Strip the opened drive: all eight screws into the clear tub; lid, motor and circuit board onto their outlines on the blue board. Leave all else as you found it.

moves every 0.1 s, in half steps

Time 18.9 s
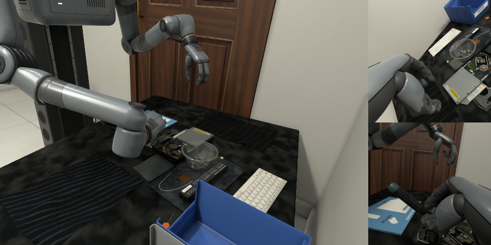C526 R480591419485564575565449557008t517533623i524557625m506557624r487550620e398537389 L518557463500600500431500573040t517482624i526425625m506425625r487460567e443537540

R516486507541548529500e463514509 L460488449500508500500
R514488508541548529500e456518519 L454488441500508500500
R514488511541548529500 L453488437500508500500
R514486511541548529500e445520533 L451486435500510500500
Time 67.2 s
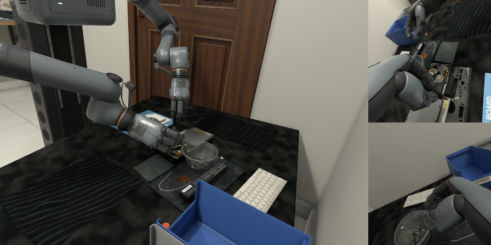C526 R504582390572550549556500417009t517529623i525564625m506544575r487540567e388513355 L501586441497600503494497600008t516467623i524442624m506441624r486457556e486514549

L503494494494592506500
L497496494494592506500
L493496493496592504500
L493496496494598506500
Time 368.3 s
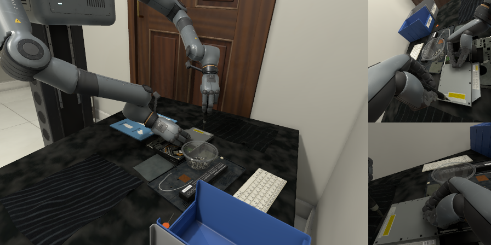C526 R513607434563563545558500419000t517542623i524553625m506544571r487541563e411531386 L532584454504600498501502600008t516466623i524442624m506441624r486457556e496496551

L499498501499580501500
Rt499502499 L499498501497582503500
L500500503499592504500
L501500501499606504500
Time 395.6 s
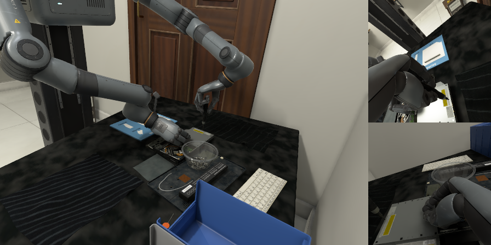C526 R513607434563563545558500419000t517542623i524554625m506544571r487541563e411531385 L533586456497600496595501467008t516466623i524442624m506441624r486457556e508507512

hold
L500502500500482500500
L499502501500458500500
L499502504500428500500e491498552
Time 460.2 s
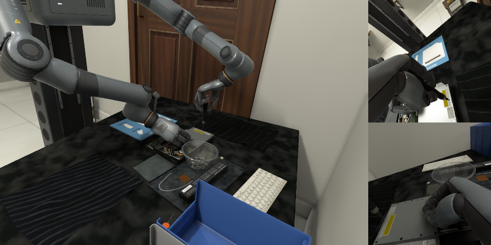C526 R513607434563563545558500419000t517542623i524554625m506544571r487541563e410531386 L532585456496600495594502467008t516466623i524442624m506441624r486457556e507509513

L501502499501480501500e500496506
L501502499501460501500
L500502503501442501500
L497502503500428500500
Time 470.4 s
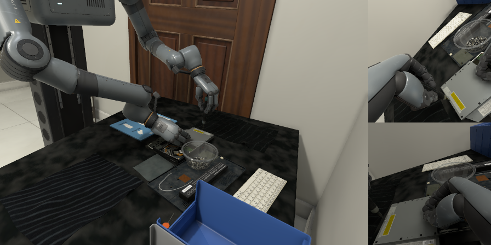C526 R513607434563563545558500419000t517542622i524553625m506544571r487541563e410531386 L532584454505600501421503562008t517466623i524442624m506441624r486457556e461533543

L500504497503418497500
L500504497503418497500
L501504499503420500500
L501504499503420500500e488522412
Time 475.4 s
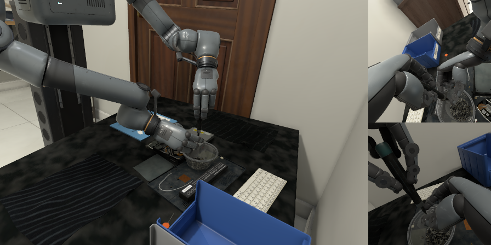C526 R521590400572550548556500417002t517533624i525559625m506544575r487540567e404520367 L520567401505600496505503600008t517466623i524442624m506441624r486457556e495524512

Rt500505500i499494500
Rt500505500i499494500
Rt500502499
Rt501503499i500496498m500500499r500500499
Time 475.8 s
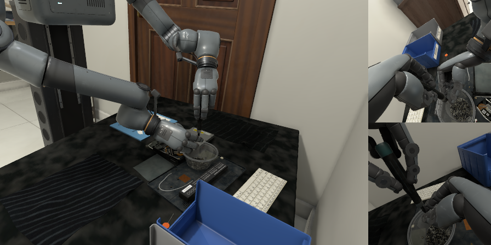C526 R521590400572550548556500417000t517537624i524554626m506544575r487540567e404520367 L520567401505600496505503600008t517466623i524442624m506441624r486457556e495524512

Rm500500497r500500498
Rr500500497
Rt500503499i500498499m500500498
Rm500500499
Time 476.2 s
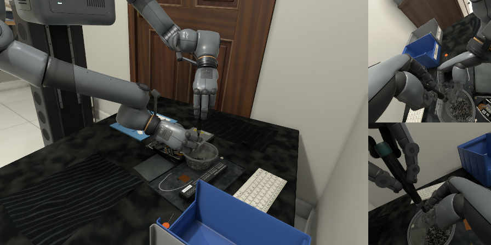C526 R521590400572550548556500417000t517537624i524554625m506544572r487540564e405520367 L520566401505600496505503600008t517466623i524442624m506441624r486457556e495524512

hold
hold
L499498501
L499492501
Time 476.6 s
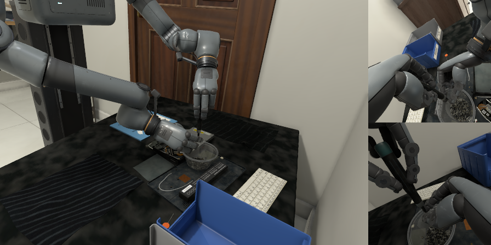C526 R521590400572550548556500417000t517537624i524554625m506544572r487540564e405520367 L520566401505600496505503600008t517466623i524442624m506441624r486457556e495524512

L500486500
L500480500
R500500500m500500499r500501499 L500474500t504465483i498520490m500519489
L499468499
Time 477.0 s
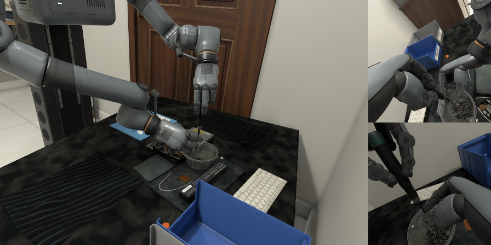C526 R521590400572550548556500417000t517538623i524552624m506544571r487540564e405520367 L520562401506600496505503600008t517466623i524442624m506441624r486457556e496523512

Ri500499500 L499474499
L500486500
hold
Ri500498500
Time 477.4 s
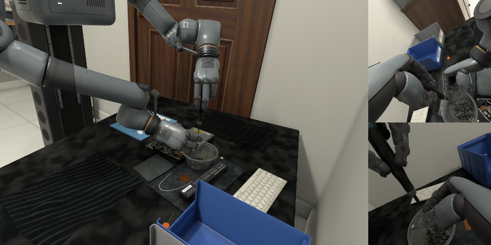C526 R521590400572550548556500417000t517539623i524552625m506544571r487541563e405520367 L520559401505600496505503600008t516466623i524443624m506441624r486457556e497522512

hold
Rt500502500i500498499
L499500501
Rt501500500i500502500m500500501r500499501 L490500504
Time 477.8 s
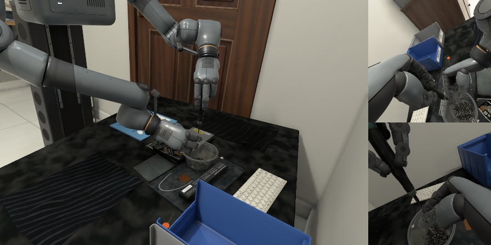C526 R521590400572550548556500417000t516539623i524551624m506544571r487541563e405520367 L520559401505600496505503600008t516466623i524443624m506441624r486457556e497522512

Rt501495500i501508501m500500503r500499502 L480500511
Rt500491500i501511500m500500504r500499503 L463500520
R499500499t500491500i501510500r500500503 L447500529
R486496492 L439504533
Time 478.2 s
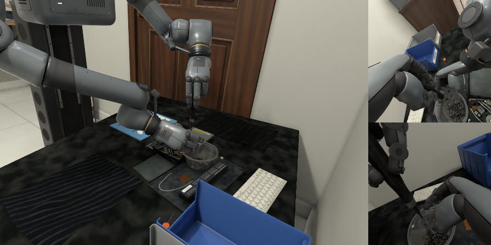C526 R521590400572550548556500417005t517532623i525561625m506544574r487540566e404520367 L513559405505600496505504600008t516466623i524443624m506441624r486457556e494524517

R470492482 L440510536
R446486464 L442530533503502500500
R423480447 L449554529
R412476439 L458570523
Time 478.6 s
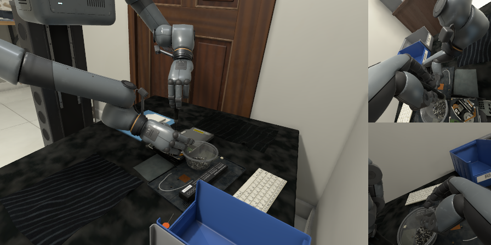C526 R510587393572550548556500417008t517529623i525564625m506544575r487540567e394517359 L501565412506600497506503600008t516466623i524443624m506441624r486457556e487527526

R406476436 L461580523
R408474437 L469576520
R413476443 L477560514
R433482454 L487540507
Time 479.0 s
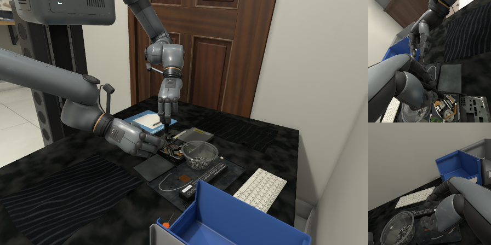C526 R490581379572550548556500417008t517529623i525564625m506544575r487540567e374508352 L494581416505600497506503600008t516466623i524443624m506441624r486457556e480531530

R456490471 L494522503
R480496486
R494500497 L501502501
R501498501
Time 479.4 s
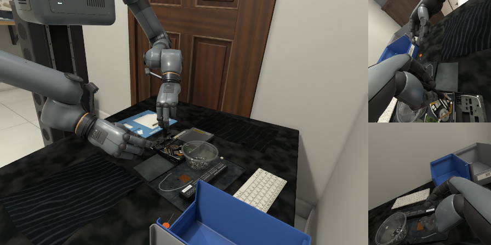C526 R484580375572550548556500417008t517529623i525564625m506544575r487540567e368505351 L493584416505600497506503600008t516466623i524443624m506441624r486457556e479531530

hold
R499500499
L501498499500514500500
L503498500499534501500
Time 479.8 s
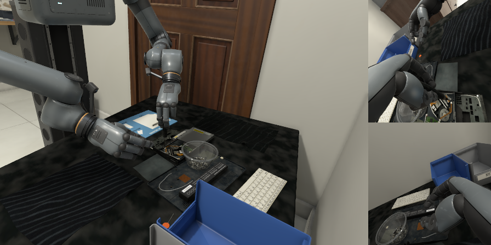C526 R483580375572550548556500417008t517529623i525564625m506544575r487540567e368505351 L493584416505600497507503600008t516466623i524443624m506441624r486457556e480530530

L504496499499564501500
L504494496499592501500e593440457
L503494494500604503500
L500494494500606503500
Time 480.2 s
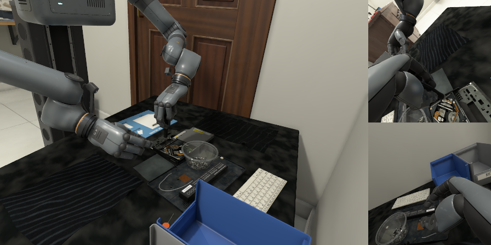C526 R483580375572550548556500417008t517529623i525564625m506544575r487540567e368505351 L494584416503600494565502576008t516466623i524443624m506441624r486457556e498519522

L503496497500606503500
L504498499499602504500
L503498497499578504500
L503498497501550501500
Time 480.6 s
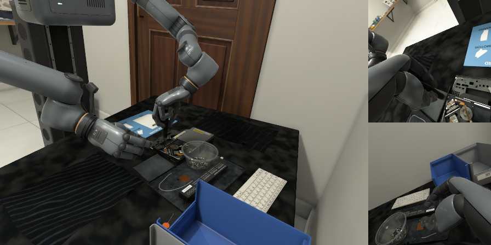C526 R483580375572550548556500417008t517529623i525564625m506544575r487540567e368505351 L494584416497600494599504515008t516466623i524443624m506441624r486457556e504515503

L501500499503524500500
R501498501 L501500501500508500500
L501500501
hold
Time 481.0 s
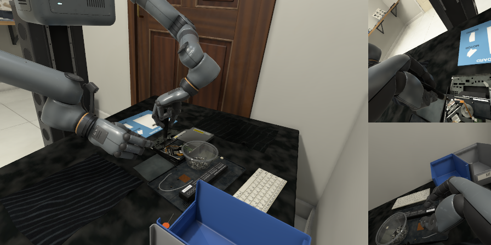C526 R484580375572550548556500417008t517529623i525564625m506544575r487540567e368505351 L495584416497600494600504504008t516466623i524443624m506441624r486457556e504514499

L499500499
Lt506465483
hold
L499500499
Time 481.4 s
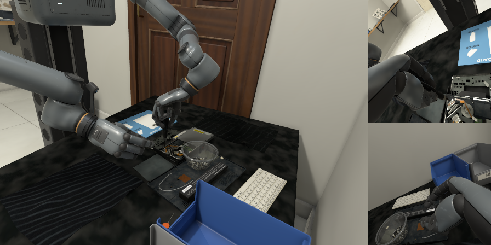C526 R484580375572550548556500417008t517529623i525564625m506544575r487540567e368505351 L495584415497600495600504504008t516466623i524442624m506441624r486457556e504514499

hold
hold
hold
L497500503500518497500
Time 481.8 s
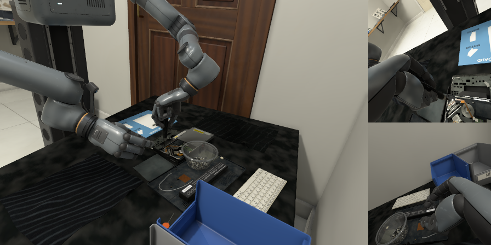C526 R484580375572550548556500417008t517529623i525564625m506544575r487540567e368505351 L494584415497600495600503502008t516466623i524442624m506441624r486457556e504514499

L494500506497540494500
R499500499 L493498504496568493500
L494498503499592493500
L500498500501602496500
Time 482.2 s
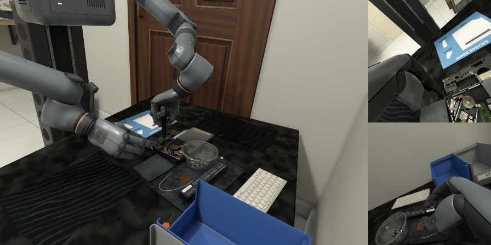C526 R484580375572550548556500417008t517529623i525564625m506544575r487540567e368505351 L493584416499600494586498449008t516466623i524442624m506441624r486457556e504512489

L501498499504606499500e491472421
L501498496506608500500e498452419
L503500494506600500500e501442425
L507500496506574503500
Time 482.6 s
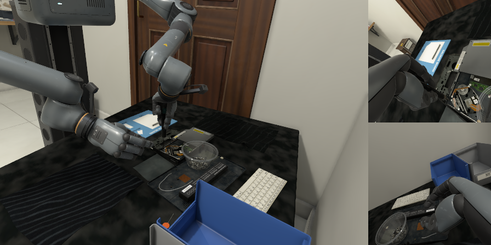C526 R483580375572550548556500417008t517529623i525564625m506544575r487540567e368505351 L494584416496600499534500406008t516466623i524442624m506441624r486457556e503503473

L504498496504544504500e494474466
R503500503 L503500500503520503500
hold
hold
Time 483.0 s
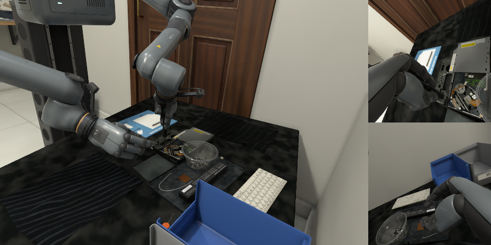C526 R484580375572550548556500417008t517529623i525564625m506544575r487540567e368505351 L495584416494600503513503401008t516466623i524442624m506441624r486457556e503499468

R499500499 L499500499
hold
hold
L500504500
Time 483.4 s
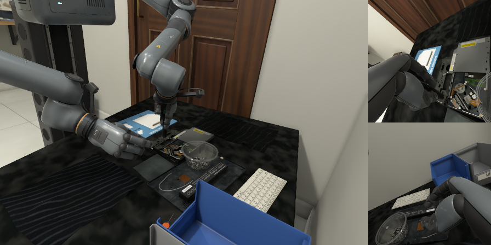C526 R484580375572550548556500417008t517529623i525564625m506544575r487540567e368505351 L495585415494600503514503401008t516466623i524442624m506441624r486457556e502500468

L500508500501500501500
L499508499
L500508500
L500506500
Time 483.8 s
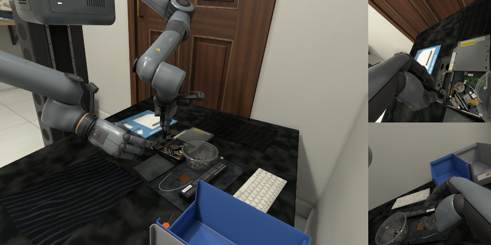C526 R484580375572550548556500417008t517529623i525564625m506544575r487540567e368505351 L495586415494600503513504401008t516466623i524442624m506441624r486457556e501501467

L500504500
hold
L500504500
hold
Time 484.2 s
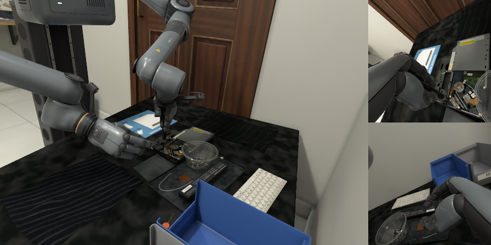C526 R484580375572550548556500417008t517529623i525564625m506544575r487540567e368505351 L495587415494600503513504401008t516466623i524443624m506441624r486457556e501501467

hold
L500498500
L500494500
L503494500
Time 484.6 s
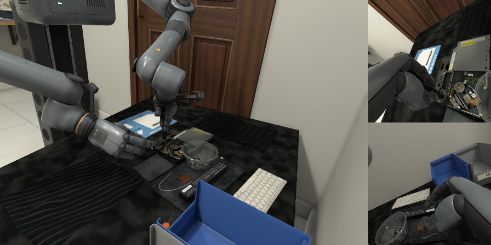C526 R484580375572550548556500417008t517529623i525564625m506544575r487540567e368505351 L495586415494600503513504401008t516466623i524442624m506441624r486457556e501501467

L503498500
L501504501
L500506500
L500504500
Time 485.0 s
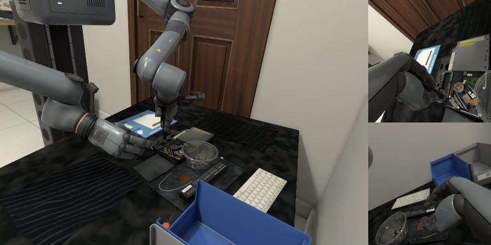C526 R484580375572550548556500417008t517529623i525564625m506544575r487540567e368505351 L495587415494600503513504401008t516466623i524442624m506441624r486457556e501501467

L500502500
hold
hold
hold
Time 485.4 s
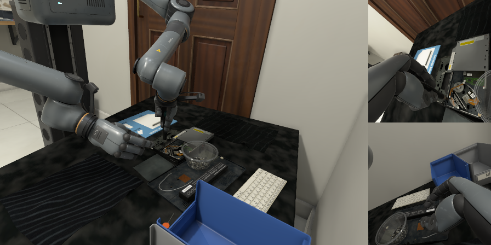C526 R484580375572550548556500417008t517529623i525564625m506544575r487540567e368505351 L495587415494600503513504401008t516466623i524442624m506441624r486457556e501501467

hold
hold
L499504501
L499506501499500499500
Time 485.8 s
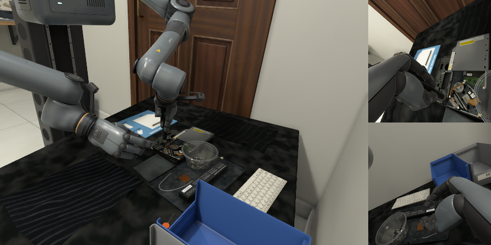C526 R484580375572550548556500417008t517529623i525564625m506544575r487540567e368505351 L495587415494600503513504401008t516466623i524443624m506441624r486457556e501501467

hold
R500500500
hold
hold
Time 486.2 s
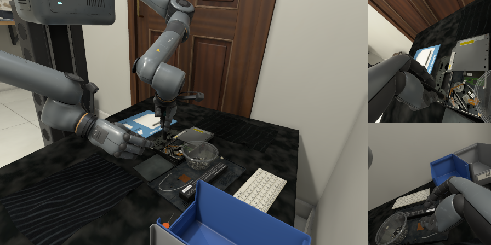C526 R484580375572550548556500417008t517529623i525564625m506544575r487540567e368505351 L495587415494600503513503401008t516466623i524443624m506441624r486457556e501501468

hold
hold
hold
hold
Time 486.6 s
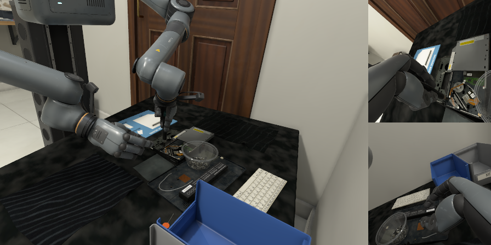C526 R484580375572550548556500417008t517529623i525564625m506544575r487540567e368505351 L495587415494600503513503401008t516466623i524443624m506441624r486457556e501501468

L500504500500482500500
L500502503500458500500
L500502506500426500500e513508530
L500502506500400500500
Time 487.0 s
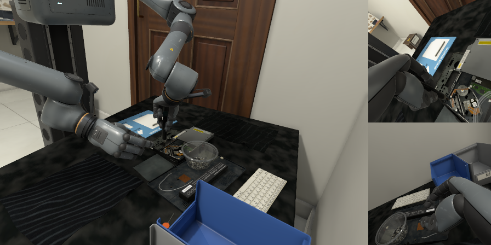C526 R484580375572550548556500417008t517529623i525564625m506544575r487540567e368505351 L495587416494600500551503414008t516466623i524443624m506441624r486457556e503502471

L500502506500390500500
L499502504500386500500e528512586
L497502503500386500500
L497502503500384500500
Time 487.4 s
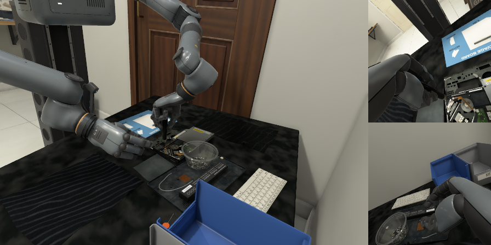C526 R484580375572550548556500417008t517529623i525564625m506544575r487540567e368505351 L494587416497600496598503482008t516466623i524443624m506441624r486457556e508505488

L496502501500386500500e511506617
L494502500499388499500
L493500499499394499500
L491500497499398499500
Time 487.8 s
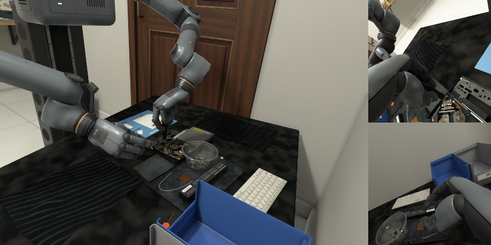C526 R484580375572550548556500417008t517529623i525564625m506544575r487540567e368505351 L493587416502600495580501560008t516466623i524443624m506441624r486457556e509506511

L494502497499404499500e468528581
L499500499497408500500
L503500500497410500500e430570563
L504502499499410499500
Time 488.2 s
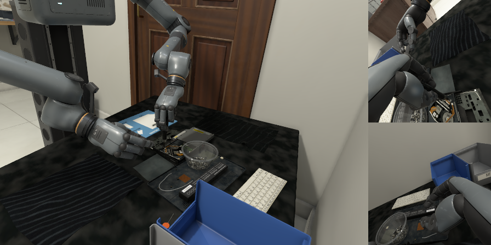C526 R484580375572550548556500417008t517529623i525564625m506544575r487540567e368505351 L493586415504600497524502597008t516466623i524443624m506441624r486457556e500514526

L503504500500402497500
L500502500499394496500
L499502499499388496500
L500502497501386496500
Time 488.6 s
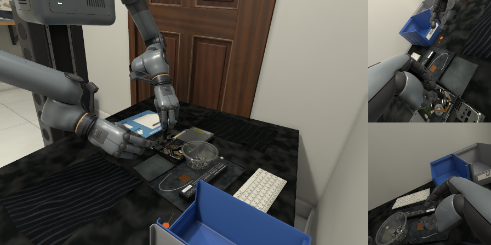C526 R484580375572550548556500417008t517529623i525564625m506544575r487540567e368505351 L493585415505600500448502585008t516466623i524443624m506441624r486457556e474535527

L500502494501384496500
L500504494501386496500e410540406
L500502497501386496500e478514405
L503502497501386496500e512500399
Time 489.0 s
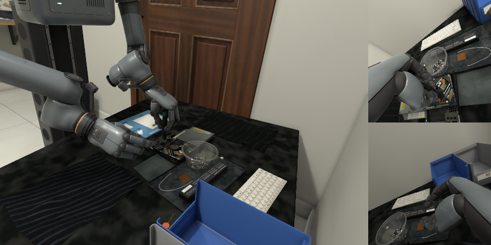C526 R483580375572550548556500417008t517529623i525564625m506544575r487540567e368505351 L493585414503600504401503517008t517466623i524443624m506441624r486457556e456544509

L506498497501400496500
R500500500 L503490500501426499500
L499488501501482499500e497498480
L497492503501554501500e534500556
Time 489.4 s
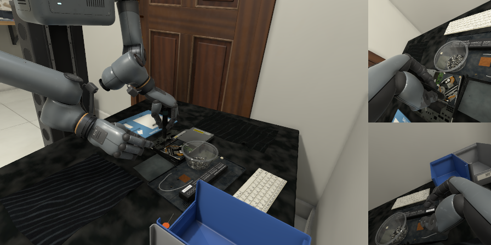C526 R483580375572550548556500417008t517529623i525564625m506544575r487540567e368505351 L494584414502600506401503485008t517466623i524443624m506441624r486457556e455544495

L496496507501600501500e546498601
R503500503 L497498506500616503500e556484614
L497498503500616503500
R499500499 L497498500499616504500e589450595
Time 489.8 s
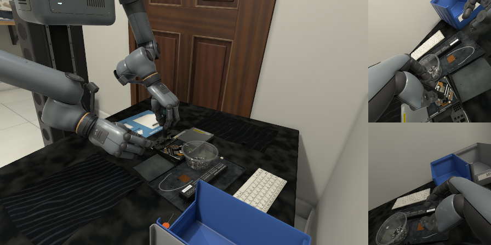C526 R484580375572550548556500417008t517529623i525564625m506544575r487540567e368505351 L493584415505600505416502555008t517466623i524443624m506441624r486457556e467541517

L500498503497618503500
L504496504497618503500
L504496504497610506500e620398529
L507496501497600506500
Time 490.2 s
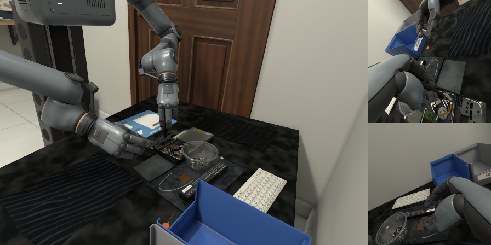C526 R484580375572550548556500417008t517529623i525564625m506544575r487540567e368505351 L493584416505600499496501600008t517466623i524443624m506441624r486457556e490523529

L507496501497592503500
L501496499497586503500
L497494494499582504500
L494494494499582504500
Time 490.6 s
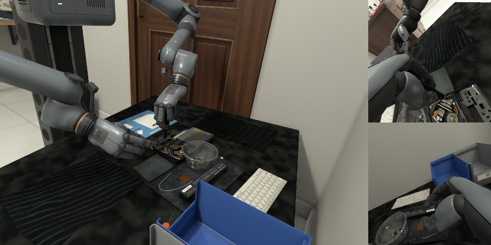C526 R484580375572550548556500417008t517529623i525564625m506544575r487540567e368505351 L493584415503600496557502582008t517466623i524443624m506441624r486457556e509503520

L497496497499586504500
L497498500497590503500
L501498501497598503500
L506500503499608504500
